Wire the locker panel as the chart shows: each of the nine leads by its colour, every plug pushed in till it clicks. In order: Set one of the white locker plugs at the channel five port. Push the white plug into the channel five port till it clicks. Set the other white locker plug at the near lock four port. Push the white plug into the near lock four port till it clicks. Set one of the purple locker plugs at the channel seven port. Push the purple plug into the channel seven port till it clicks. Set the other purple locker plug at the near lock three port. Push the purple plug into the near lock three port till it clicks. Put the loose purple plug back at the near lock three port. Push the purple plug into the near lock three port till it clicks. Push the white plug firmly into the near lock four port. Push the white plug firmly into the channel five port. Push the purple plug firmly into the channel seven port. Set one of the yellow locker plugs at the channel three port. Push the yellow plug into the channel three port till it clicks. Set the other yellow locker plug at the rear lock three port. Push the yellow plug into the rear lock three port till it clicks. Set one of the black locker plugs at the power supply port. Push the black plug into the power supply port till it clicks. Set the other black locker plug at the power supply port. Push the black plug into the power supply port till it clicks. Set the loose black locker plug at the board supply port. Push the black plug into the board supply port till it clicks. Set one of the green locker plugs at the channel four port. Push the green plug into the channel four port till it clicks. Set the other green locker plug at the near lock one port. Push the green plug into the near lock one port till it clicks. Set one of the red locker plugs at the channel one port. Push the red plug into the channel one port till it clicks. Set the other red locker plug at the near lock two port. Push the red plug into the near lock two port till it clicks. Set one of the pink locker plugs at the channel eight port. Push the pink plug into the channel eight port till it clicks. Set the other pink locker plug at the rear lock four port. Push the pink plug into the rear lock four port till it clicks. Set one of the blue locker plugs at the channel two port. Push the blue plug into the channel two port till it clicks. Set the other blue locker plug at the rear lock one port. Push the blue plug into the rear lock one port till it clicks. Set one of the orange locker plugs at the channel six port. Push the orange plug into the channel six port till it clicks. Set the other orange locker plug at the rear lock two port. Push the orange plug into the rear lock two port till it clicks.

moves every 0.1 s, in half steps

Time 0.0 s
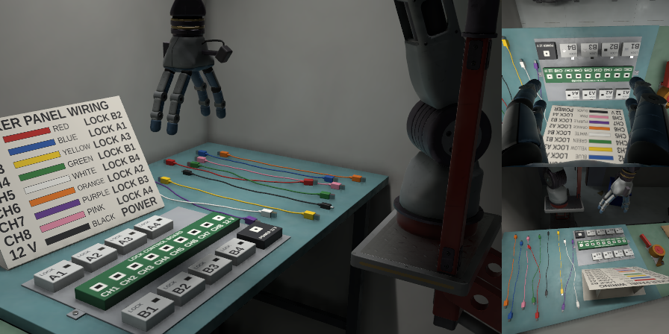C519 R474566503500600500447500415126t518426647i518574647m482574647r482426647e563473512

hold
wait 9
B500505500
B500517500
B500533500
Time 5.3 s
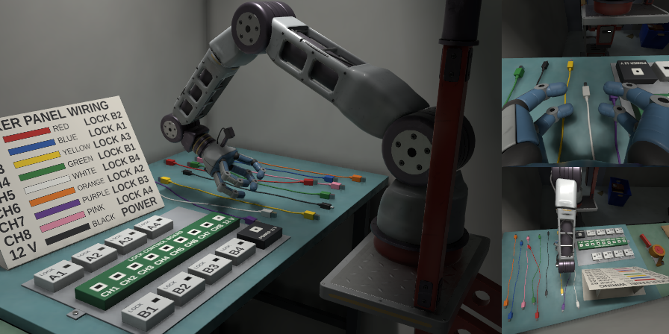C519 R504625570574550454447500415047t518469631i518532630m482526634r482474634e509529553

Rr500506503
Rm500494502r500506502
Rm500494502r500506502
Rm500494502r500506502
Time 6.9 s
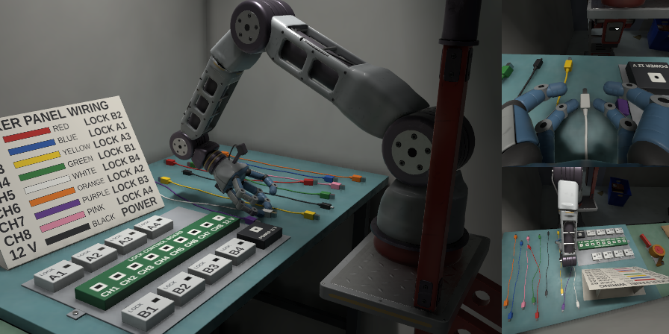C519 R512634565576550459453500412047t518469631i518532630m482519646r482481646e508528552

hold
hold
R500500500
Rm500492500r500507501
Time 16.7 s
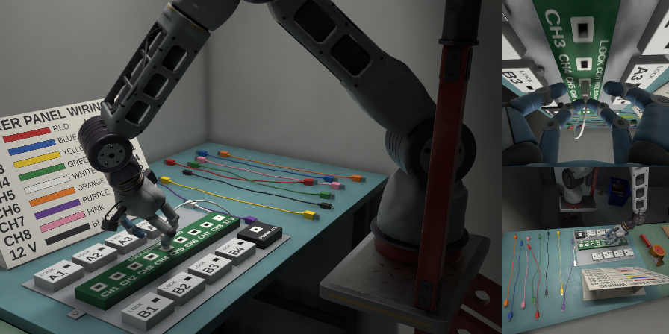C519 R458626504527586543416500554047t518469631i518532630m482508646r482492646e503501482

Rm500487494r500512494
Rr500513494
R500502500
R500508500
R500514502
R500518502
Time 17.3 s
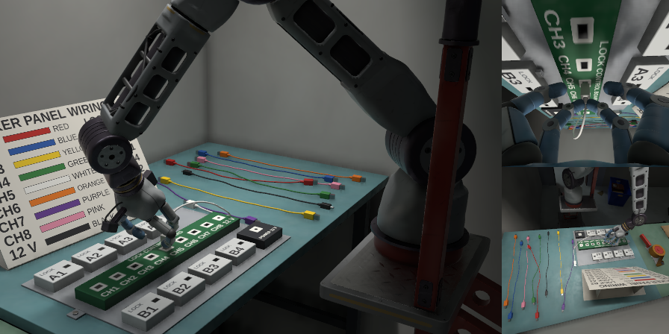C519 R458626504527586543416500554047t518469631i518532630m482508645r482492645e503501482

R502522502m500497500r500503500
R502520502m500496500r500504500
Rm500495500r500506500
R500506498m500493500r500507500
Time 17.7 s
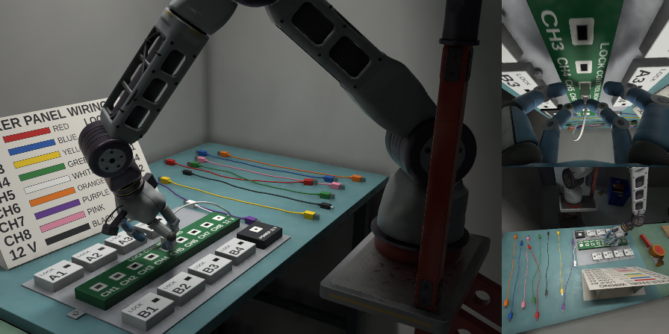C519 R458628505528586544416500554047t518469631i518532630m482508646r482492646e502502482

R500500498
R500500498m500491498r500509498
hold
R500504500
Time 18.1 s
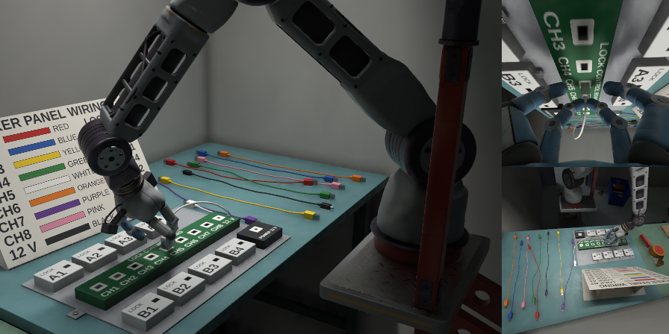C519 R458627504527586543416500554047t518469631i518532630m482508648r482492648e502502482

hold
Rm500507500r500493500
Rm500506499r500494499
Rm500506499r500494499
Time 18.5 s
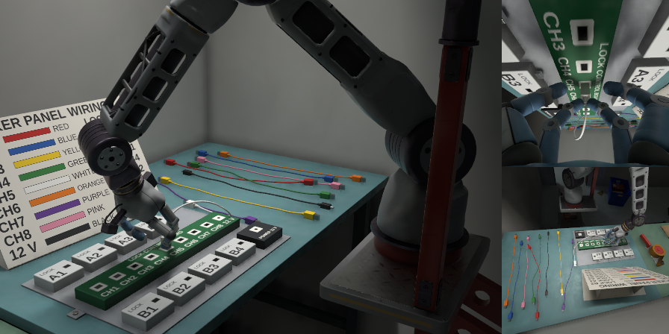C519 R458627504527586543416500554047t518469631i518532630m482511647r482489647e502502482

Rm500507499r500493499
Rm500507500r500493500
hold
Rr500497500
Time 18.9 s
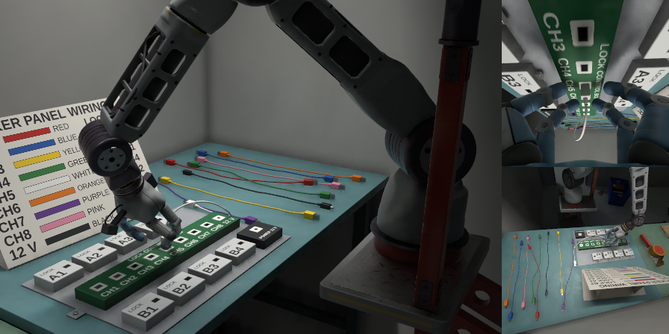C519 R458628504527586543416500554047t518469631i518532630m482519647r482481647e502502482

Rm500501500
hold
hold
R500476502499500504500
R501448506498502512500
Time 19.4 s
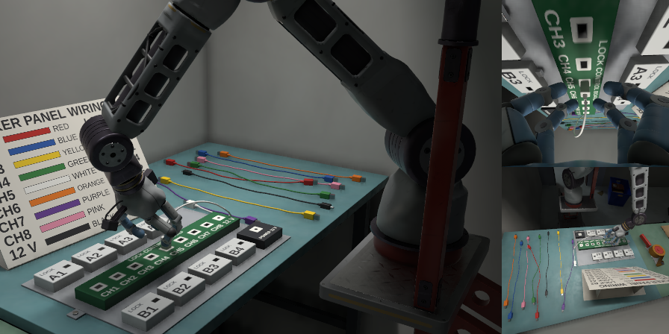C519 R458624504525587542416498554047t518469631i518532630m482519647r482480647e504500482

R504424516492510527500
R506416529484520543500
R511418547477530554500
R514434561474538558500
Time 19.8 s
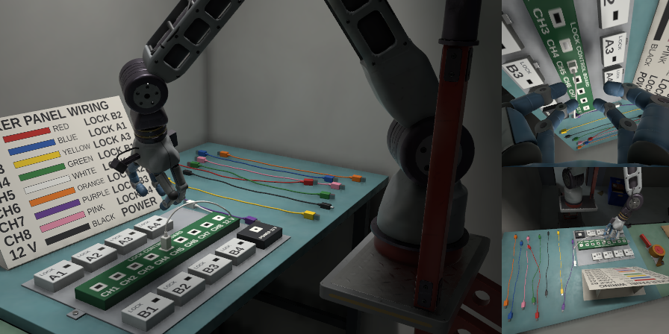C519 R459609510505595531427482566047t518469631i518532630m482519647r482480647e524484489

R518454574474546560500
R520472584476548560500
R523490590480546559500
R527500589484544561500
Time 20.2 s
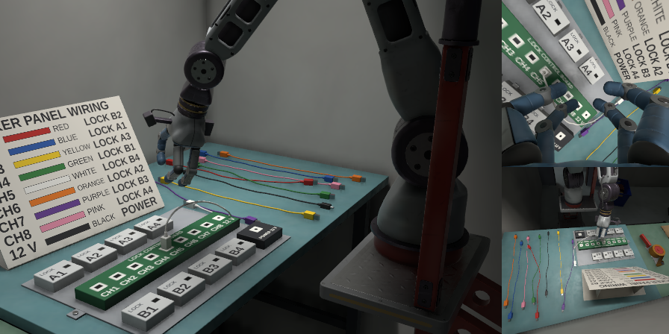C519 R462603530465592518471471591047t518469631i518532630m482519647r482480647e543475499

R526510585488542558500
R526514583489540554500
R526520585489542552500
R526524587487546552500
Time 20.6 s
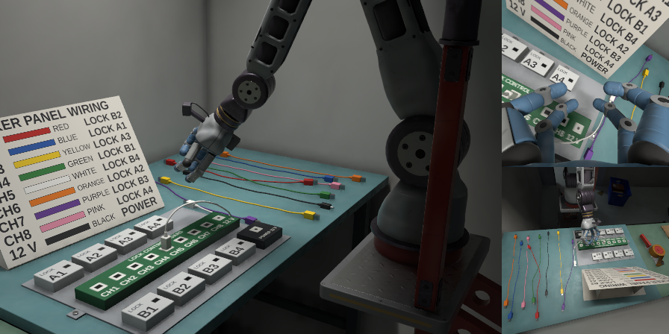C519 R467605548438574526513477596047t518469631i518532630m482519647r482480647e546475507

R526534587487548550500
R526544585489550548500
R523560582494546543500
R522574574497542535500
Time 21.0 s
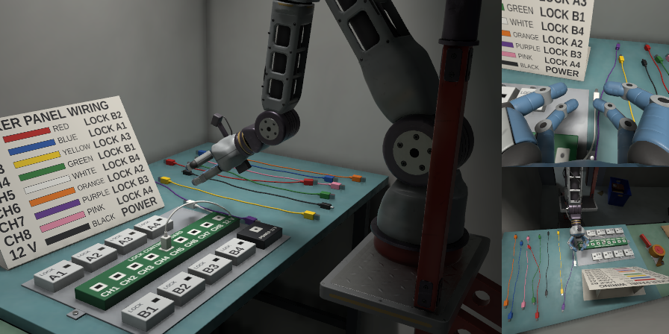C519 R473615567429554545551495586047t518469631i518532630m482519647r482480647e533486525

R515574548497528521500
R505560523497514508500
R499534508
hold
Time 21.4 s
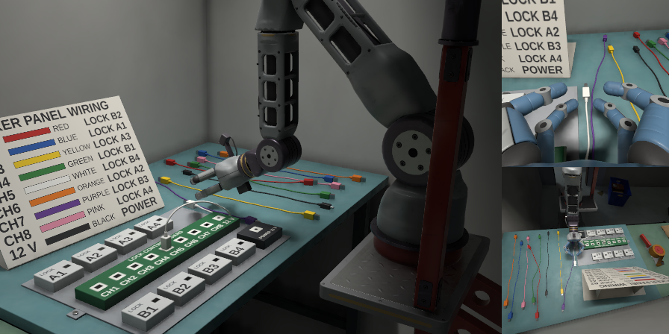C519 R474625572430550551559500581047t518469631i518532630m482519647r482480647e522499537

R500502498
hold
R498502500
R491508507
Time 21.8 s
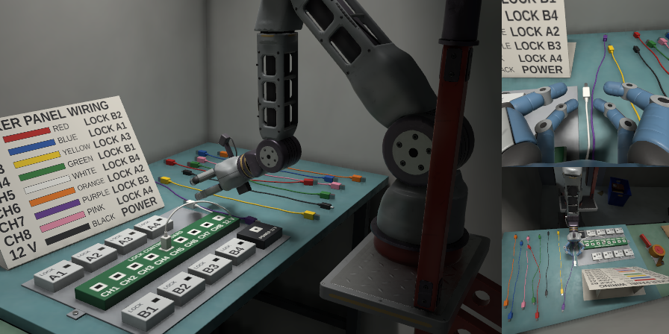C519 R474626572430550551559500581047t518469631i518532630m482519647r482480647e522499537

R484516514
R475526522500498502500
R467532525
R472534520
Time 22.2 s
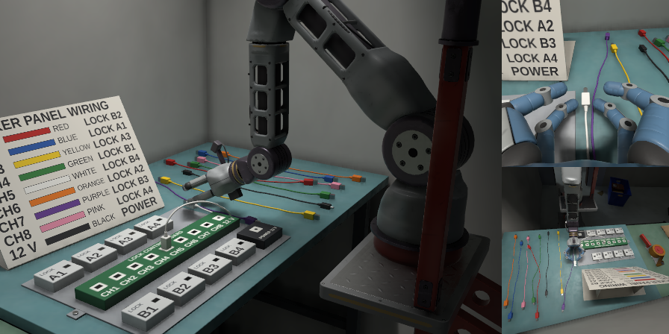C519 R468631577429550551558500581047t518469631i518532630m482519647r482480647e518505540

R482526513
R491514507
hold
hold
